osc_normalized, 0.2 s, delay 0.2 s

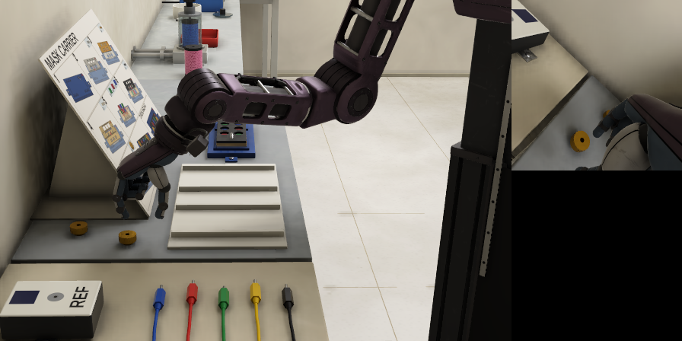R 456 -356 51, -1 0 -100, 71 -71 0, 24, tips 13 14 104, 13 64 105, 5 37 62, -9 34 56, -18 33 51. Base. Camera 1046 426 522, -67 -63 -38, -69 73 1

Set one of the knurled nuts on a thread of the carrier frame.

[0.014, -0.009, -0.006, 0.000, 0.000, 0.000, 0.41, 0.000, 0.000, 0.000, 0.000, 0.000, 0.000, 0.000, 0.000, 0.000, 0.000, 0.000, 0.000, 0.000, 0.000, 0.000, 0.000, 0.000, 0.000]
